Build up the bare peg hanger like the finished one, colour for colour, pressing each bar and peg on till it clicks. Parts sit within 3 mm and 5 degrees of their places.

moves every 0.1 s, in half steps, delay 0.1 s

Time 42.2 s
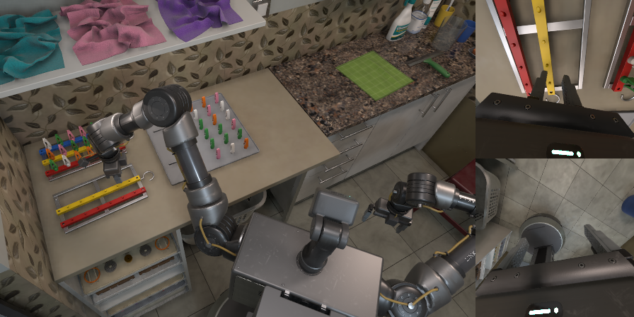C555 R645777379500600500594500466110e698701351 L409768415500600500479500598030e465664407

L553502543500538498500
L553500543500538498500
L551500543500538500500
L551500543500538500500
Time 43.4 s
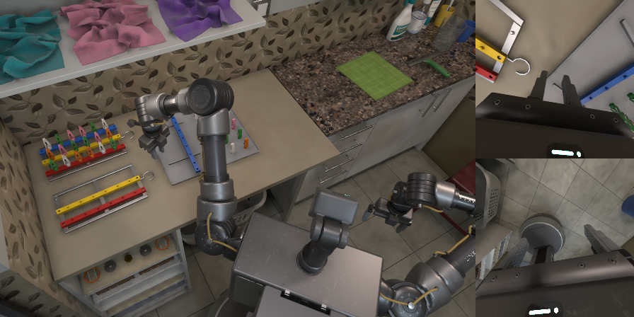C555 R645777379500600500594500466110e698701351 L442768444500600500559500581030e492667419

L551500543500538500500e534506505
L553498545502538500500e534508507
L553500543500538500500e534512509
L551500543500538500500
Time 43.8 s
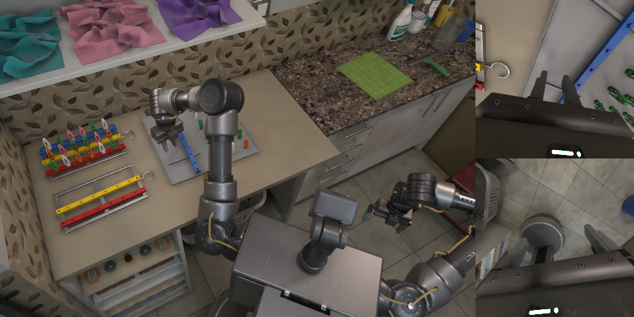C555 R645777379500600500594500466110e698701351 L452768452500600500578500562030e500669420

L551502541500536498500
L545506539500526500500
L537510531500514500500
L522508519500506500500
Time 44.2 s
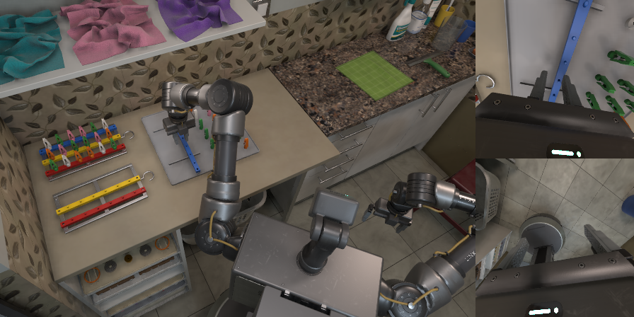C555 R645777379500600500594500466110e698701351 L462769461500600499590501544030e506671422

L508502506
hold
L498500498
hold
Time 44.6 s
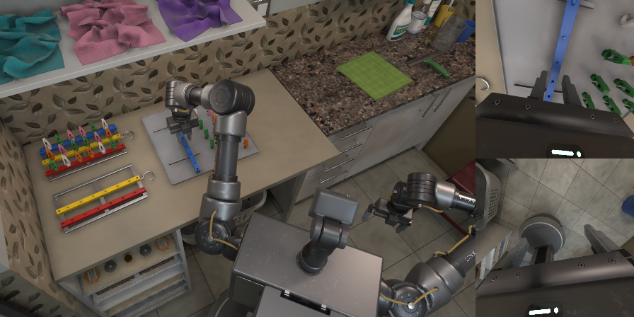C555 R645777379500600500594500466110e698701351 L464770462500600500590500543030e507673423

hold
L500516502
L498530504
L498530502
L500520502
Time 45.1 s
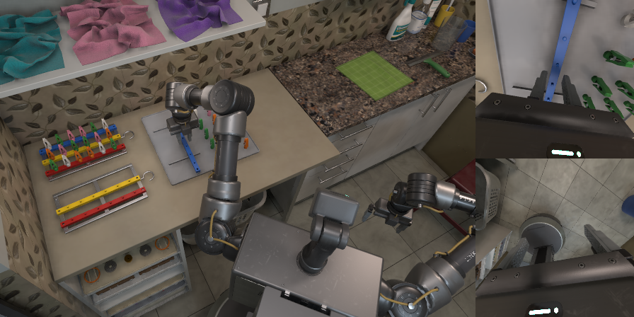C555 R645777379500600500594500466110e698701351 L464773462500600500590500543030e507674424

L500510500
L500504498
hold
L500502500
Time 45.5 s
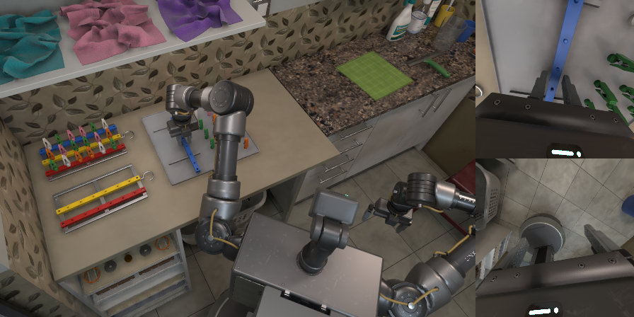C555 R645777379500600500594500466110e698701351 L463776463500600500590500543030e507676426

hold
L500500500502500500470
hold
hold
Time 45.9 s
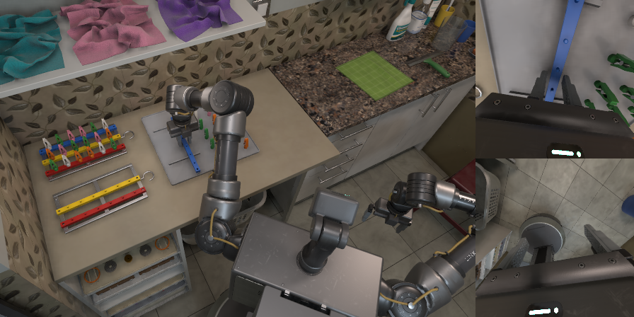C555 R645777379500600500594500466110e698701351 L463776463500600500590500543030e507676426

hold
hold
hold
L500494500
L500484500
